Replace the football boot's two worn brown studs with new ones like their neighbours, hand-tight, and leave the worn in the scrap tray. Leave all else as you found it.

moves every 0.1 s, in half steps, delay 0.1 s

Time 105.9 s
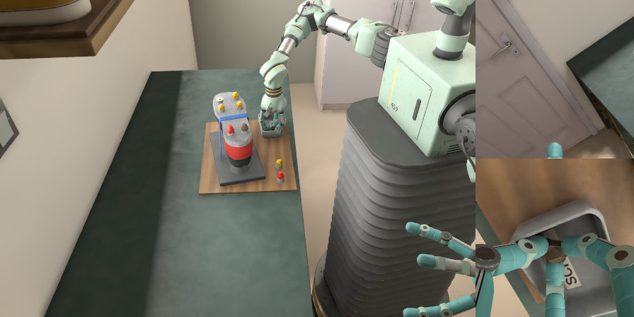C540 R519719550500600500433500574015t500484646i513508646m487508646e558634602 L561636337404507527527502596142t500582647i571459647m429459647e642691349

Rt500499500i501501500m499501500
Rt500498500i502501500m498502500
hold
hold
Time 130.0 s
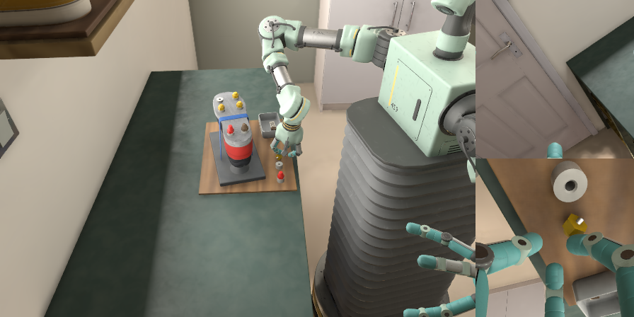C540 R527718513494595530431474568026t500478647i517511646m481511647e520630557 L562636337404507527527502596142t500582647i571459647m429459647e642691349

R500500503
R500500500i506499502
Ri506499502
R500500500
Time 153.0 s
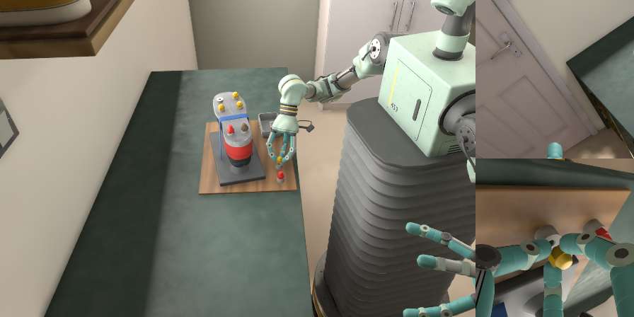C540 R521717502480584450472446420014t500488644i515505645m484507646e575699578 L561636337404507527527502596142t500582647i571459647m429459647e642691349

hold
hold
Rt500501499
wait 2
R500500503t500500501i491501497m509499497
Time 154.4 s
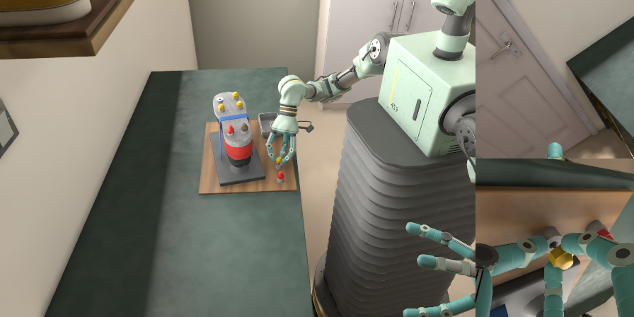C540 R521718502480584450472446420018t500484645i516506646m483508646e575699578 L561636337404507527527502596142t500582647i571459647m429459647e642691349

hold
hold
Rm503500499
hold
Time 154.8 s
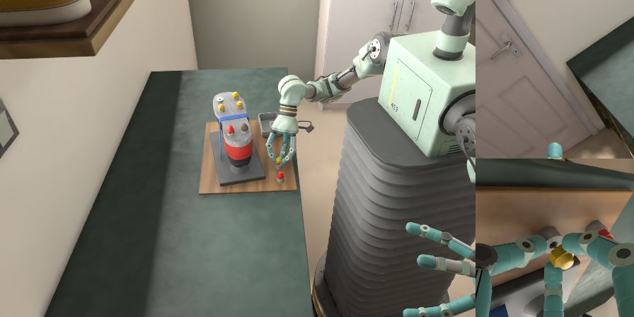C540 R521718502480584450472446420019t500483645i516507646m483508646e575699578 L561636337404507527527502596142t500582647i571459647m429459647e642691349

hold
R503500503
R503502503
R503504503
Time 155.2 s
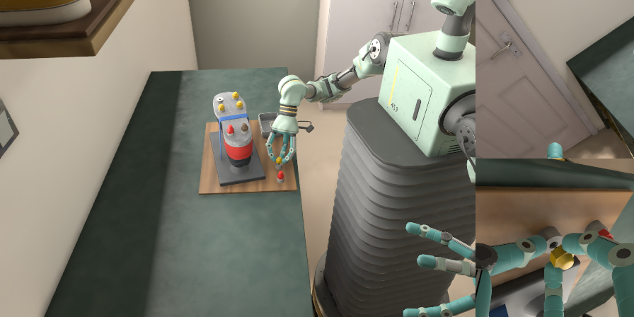C540 R521718502480584450472446420019t500483645i516507646m483508646e575699578 L561636337404507527527502596142t500582647i571459647m429459647e642691349

R500506503
R500506503
R501508501
R501506501
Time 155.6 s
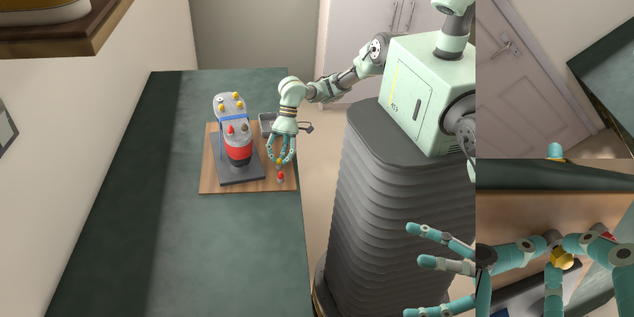C540 R521719502480584450472446420019t500483645i516507646m483508646e576699578 L561636337404507527527502596142t500582647i571459647m429459647e642691349

hold
hold
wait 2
Rt500499501i499501500m502500500
Rt500496501i501503500m499502500
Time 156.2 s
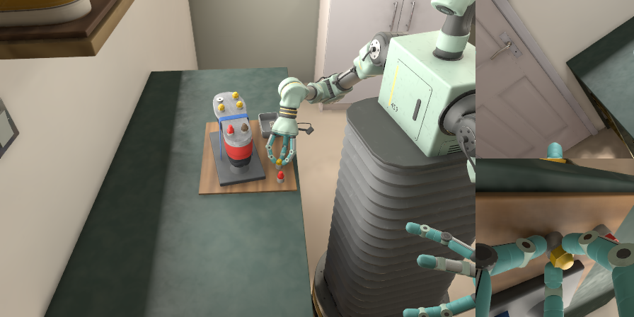C540 R521720502480584450472446420019t500483645i516507646m483508646e577700578 L561636337404507527527502596142t500582647i571459647m429459647e642691349

Rt500495501i503504500m498503500
Ri503504500
Rm498502500
Rt500498501
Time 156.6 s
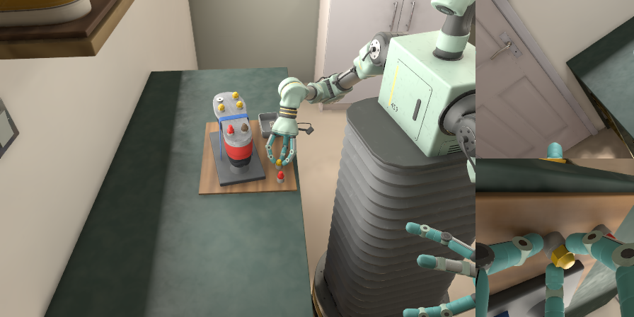C540 R521720502480584450472446420026t500479646i518511646m481511646e577700578 L561636337404507527527502596142t500582647i571459647m429459647e642691349

Rt500498501i501500501
hold
R501496501t500497500
R501494501t500497501m501500500
R501490501
R503484503
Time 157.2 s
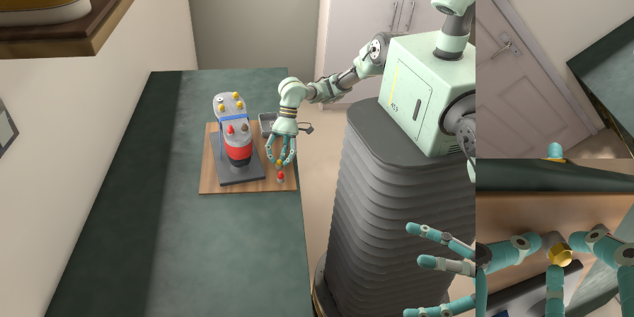C540 R521720502480584450472446420030t500477647i520512647m480512646e576700578 L561636337404507527527502596142t500582647i571459647m429459647e642691349

R503472503
R500462503500498500500t500501499
R499454501504492499500
R497452500506484497500
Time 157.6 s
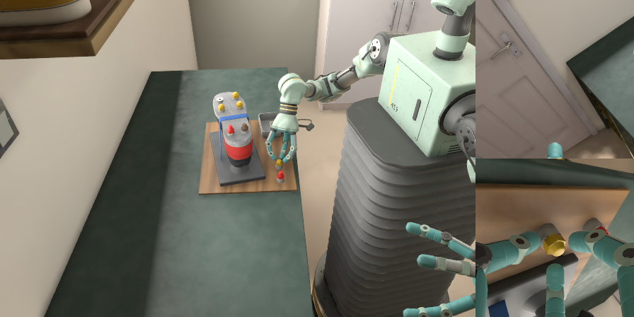C540 R521716502480584450472446420030t500476647i520512647m481512646e574698579 L561636337404507527527502596142t500582647i571459647m429459647e642691349

R496458499506480497500t500501500
R494466500506480500500
R497478500506474506500
R500488503506464517500
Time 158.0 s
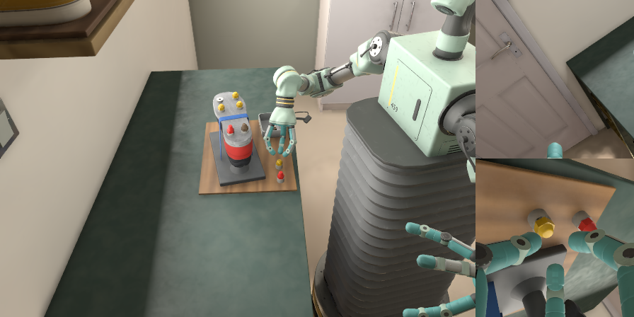C540 R520709502486586451480450416029t500478646i520512647m481512646e566693580 L561636337404507527527502596142t500582647i571459647m429459647e642691349

R501496501509440531500
R503498503510416547500
R501498501515398556500
R501498501515392562500
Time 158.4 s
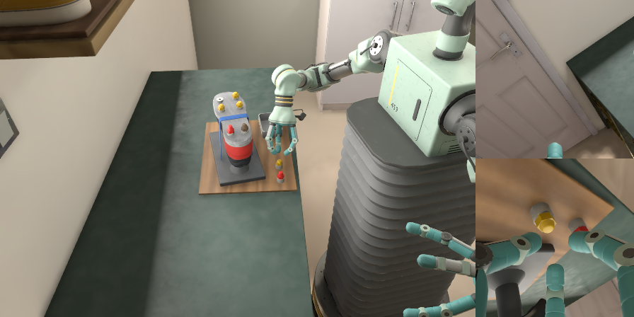C540 R521709502488587452519454413029t500478646i520512647m481512646e564688582 L561636337404507527527502596142t500582647i571459647m429459647e642691349

R501498501515390562500
R501498501515390562500
R503498503515390562500
R501496501515394559500
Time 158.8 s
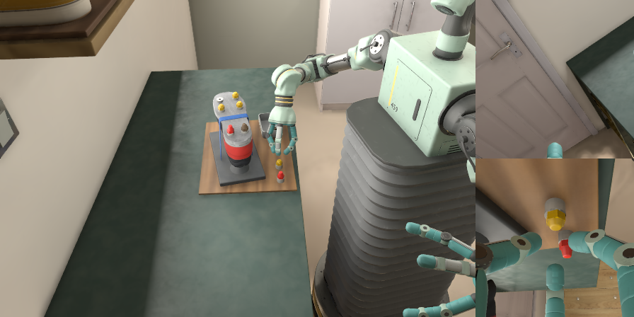C540 R520709502488587452578478441029t500478646i520511647m481512646e562681587 L561636337404507527527502596142t500582647i571459647m429459647e642691349

R501496501510424544500
R501498501504456524500
hold
hold
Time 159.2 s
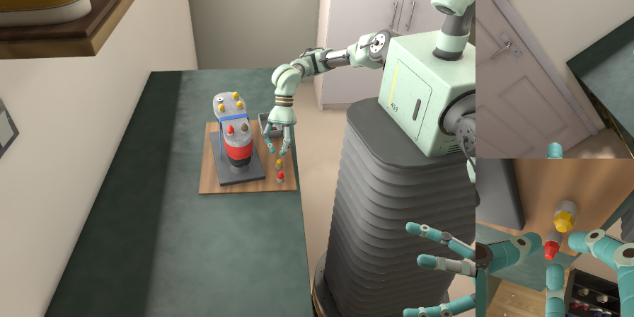C540 R520708502488587451597501477029t500478646i520511647m481512646e560675590 L561636337404507527527502596142t500582647i571459647m429459647e642691349

R501498501500500500500
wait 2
R503498500504502499500t500502499i496498498m502498499
R501496499510504496500t500503499i495497498m503498499
R501496499517506494500t500501500i497498499m501499500
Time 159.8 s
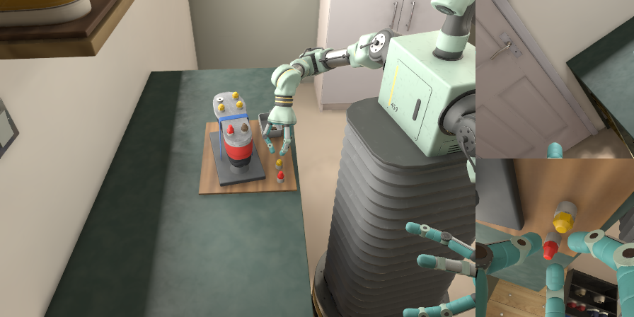C540 R521709502488587452597501477027t500479646i518511646m482511646e560675590 L561636337404507527527502596142t500582647i571459647m429459647e642691349

R500496494523508491500t500501500i498499500m502499500
R500498494530510487500t500499501i502501501m499500501
R500498492534514486500
R500498492538514487500
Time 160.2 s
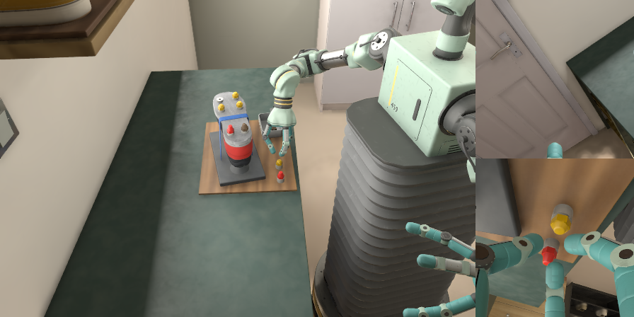C540 R520709501490592462597499474023t500480646i516509646m483510646e553674586 L561636337404507527527502596142t500582647i571459647m429459647e642691349

R500496492539516485500
R500496492539514488500
R501496493537514488500e429456439
R501498493531512491500
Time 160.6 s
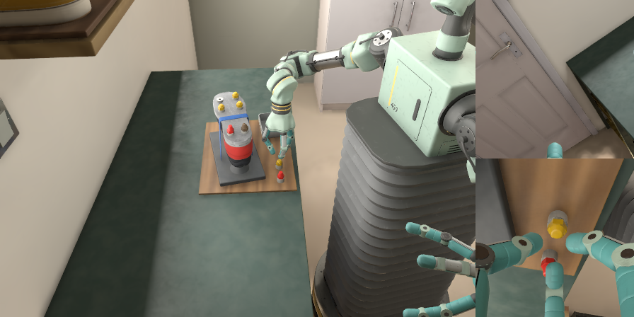C540 R520709500497599486594498465025t500479647i518510646m482510646e540670576 L561636337404507527527502596142t500582647i571459647m429459647e642691349

R500498497525510494500e453458459
R501498499517506497500
hold
hold
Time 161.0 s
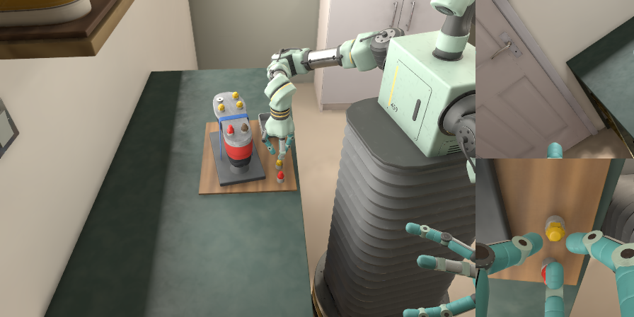C540 R520709500499600500591500460025t500479647i518510646m482510646e532663569 L561636337404507527527502596142t500582647i571459647m429459647e642691349

hold
hold
R500510503499502499500t500498500i502501500m498501500e501500501
R500522503499506499500e504502504
R500538503e507510504
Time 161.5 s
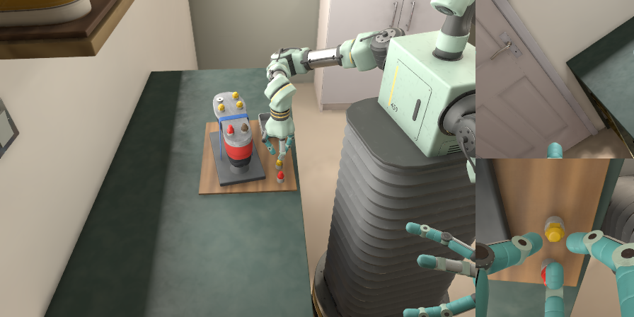C540 R520710500500600500591500459027t500478647i519511646m481511647e531663568 L561636337404507527527502596142t500582647i571459647m429459647e642691349

R503544503499506499500
R503542503
R503534503
R501520501
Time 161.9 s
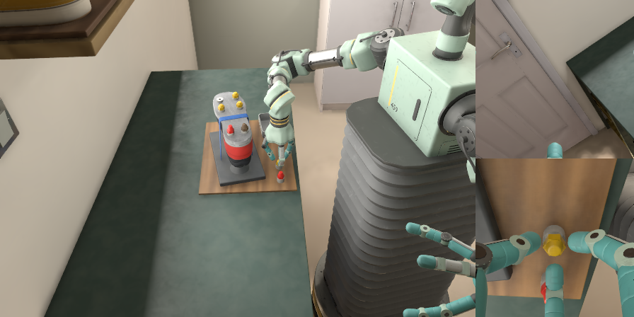C540 R520716500501600500590499456029t500477647i520511646m480511647e533665569 L561636337404507527527502596142t500582647i571459647m429459647e642691349

hold
R501502501
hold
hold
Rt500505500i496498500m504498500
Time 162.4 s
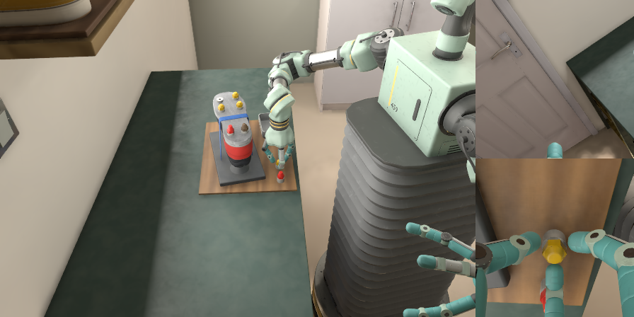C540 R520719500501600500590499456029t500477647i520511646m480511647e533667569 L561636337404507527527502596142t500582647i571459647m429459647e642691349

hold
Rt500505500i496498500m504498500
Rt500505500i496498500m504498500
Rt500505500i496498500m504498500
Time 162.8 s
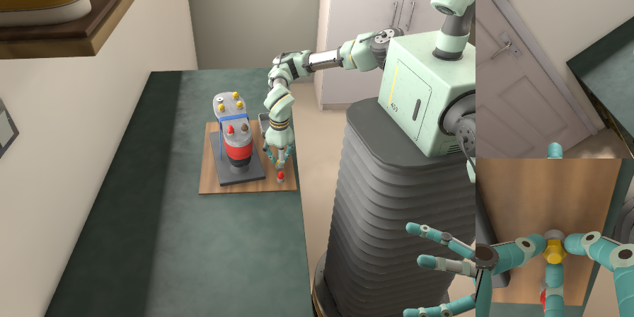C540 R520719500501600499590499456020t500482647i516509646m484509647e534667569 L561636337404507527527502596142t500582647i571459647m429459647e642691349

Rt500505500i496498500m504497500
Rt500502499i498498499m503498499
Rt500506496i492495495m508495495
Rt500510494i487492492m513492492
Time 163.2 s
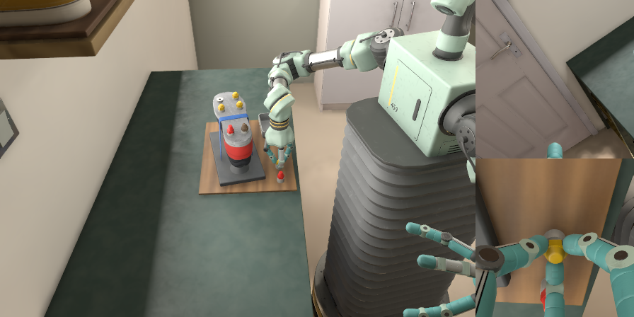C540 R520718500501600499590499456017t500484647i515509647m486508647e533666569 L561636337404507527527502596142t500582647i571459647m429459647e642691349

Rt500512494i486492492m514492491
Rt500511495
Rm513493493
hold
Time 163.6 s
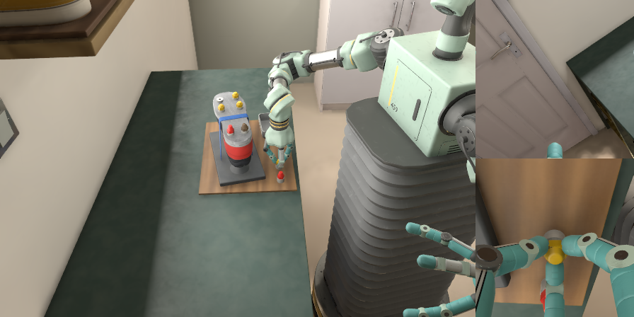C540 R520719500501600500590499456014t500485646i514508646m487508646e534667569 L561636337404507527527502596142t500582647i571459647m429459647e642691349

hold
R501490501500498500500
R501476501500494500500
R501456501500486500500
R500434503500480500500
R501412504500472500500
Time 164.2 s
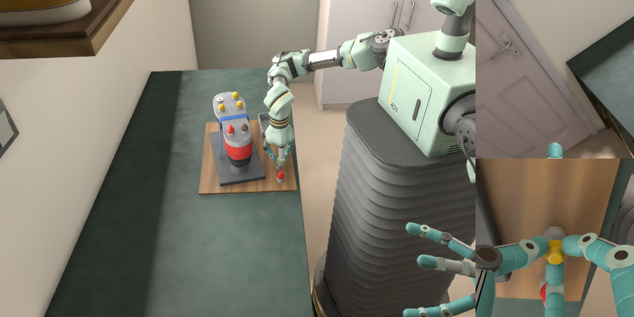C540 R520717500501600500591499458014t500485646i514508646m487508646e533665569 L561636337404507527527502596142t500582647i571459647m429459647e642691349

R501390504500464500500
R503374503500458500500
R501364501500456500500
R500360503500454500500
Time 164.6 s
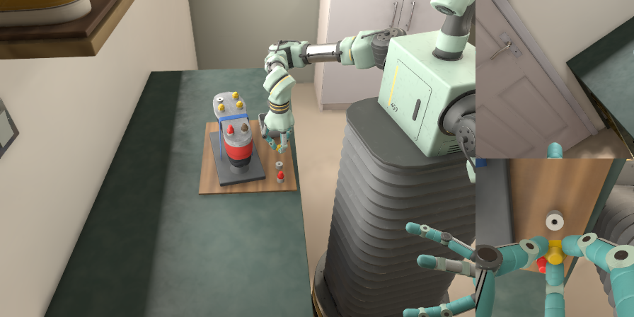C540 R520700500501600500597499476014t500485646i514508646m487508646e529653569 L561636337404507527527502596142t500582647i571459647m429459647e642691349

R499362504500454500500
R494370509500454500500
R489382514500454500500
R478398523500452500500
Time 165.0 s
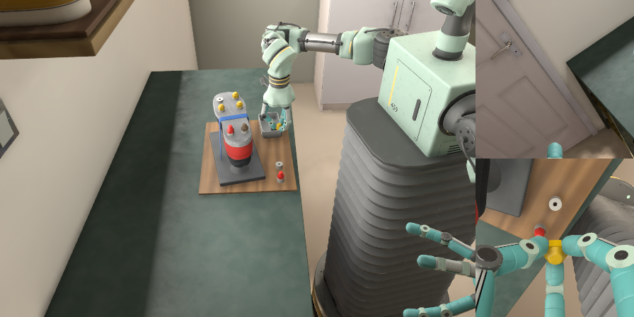C540 R520681500500600500600500498014t500485646i514508646m487508646e525637568 L561636337404507527527502596142t500582647i571459647m429459647e642691349

R468416530500452500500
R458432537499452499500
R452448543500452500500
R445460547500452500500
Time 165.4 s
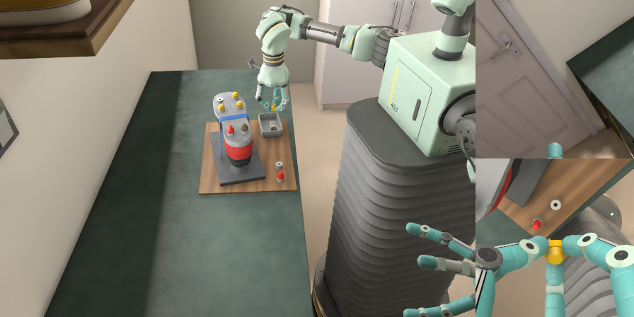C540 R515664504500600500596500528014t500485646i514508646m487508646e527624570 L561636337404507527527502596142t500582647i571459647m429459647e642691349

R438472552499452501500
R434482556499452501500
R430492560499452501500
R427496563501452501500
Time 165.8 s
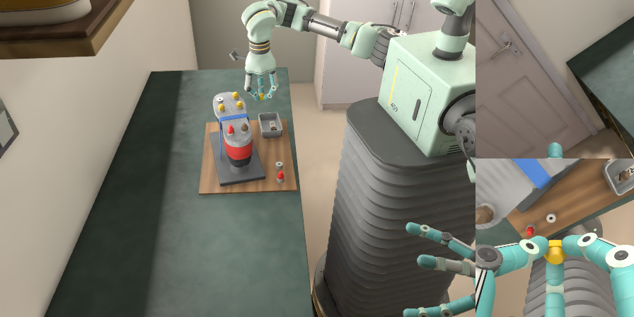C540 R505658511501600499585500552014t500485646i514508646m487508646e531618575 L561636337404507527527502596142t500582647i571459647m429459647e642691349

R424500563501452501500
R424500563501452501500
R424500563499452501500
R424500563499452501500
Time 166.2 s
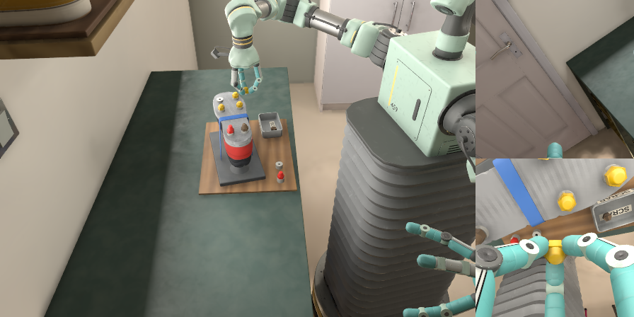C540 R493658521501600500568499573014t500485646i514508646m487508646e533615577 L561636337404507527527502596142t500582647i571459647m429459647e642691349

R426500564499452501500
R427502563500452503500
R431506559501454501500
R440518550501460501500
